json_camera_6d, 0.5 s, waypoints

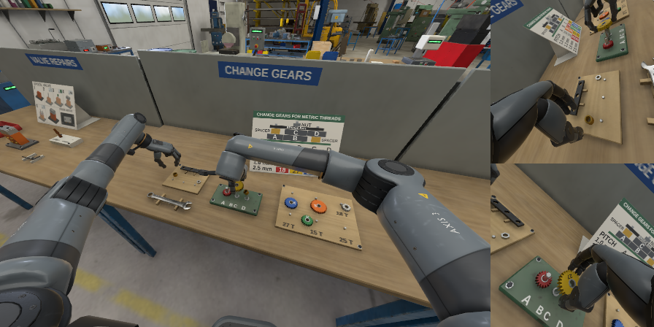R -39 83 663, 0 74 67, 19 -66 73, 50, tips 17 12 124, 26 78 125, 6 79 125, -13 42 57. L -357 3 774, -1 75 66, -92 26 -30, 36, tips 17 -21 123, 26 -73 125, 6 -73 124, -13 -40 67. Base. Head 7 42. Camera 601, 0 -74 -67
{"right": {"position": [-0.039, 0.083, 0.663], "rotation": [-0.982, -0.129, 0.137, 0.188, -0.661, 0.726], "gripper": 0.050, "thumb": [0.017, 0.012, 0.124], "index": [0.026, 0.078, 0.125], "middle": [0.006, 0.079, 0.125], "ring": [-0.013, 0.042, 0.057]}, "left": {"position": [-0.357, 0.003, 0.774], "rotation": [0.397, 0.609, -0.686, -0.918, 0.258, -0.302], "gripper": 0.036, "thumb": [0.017, -0.021, 0.123], "index": [0.026, -0.073, 0.125], "middle": [0.006, -0.073, 0.124], "ring": [-0.013, -0.040, 0.067]}, "base": [0.000, 0.000, 0.000], "head": [0.122, 0.734]}

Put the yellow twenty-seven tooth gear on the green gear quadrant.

{"right": {"position": [-0.040, 0.090, 0.670], "rotation": [-0.986, -0.114, 0.119, 0.165, -0.668, 0.726], "gripper": 0.035, "thumb": [0.018, 0.025, 0.123], "index": [0.025, 0.071, 0.124], "middle": [0.006, 0.071, 0.123], "ring": [-0.013, 0.041, 0.057]}, "left": {"position": [-0.356, 0.003, 0.774], "rotation": [0.397, 0.609, -0.686, -0.918, 0.258, -0.302], "gripper": 0.035, "thumb": [0.017, -0.021, 0.123], "index": [0.026, -0.073, 0.124], "middle": [0.006, -0.073, 0.124], "ring": [-0.013, -0.040, 0.067]}, "base": [0.000, 0.000, 0.000], "head": [0.124, 0.734]}
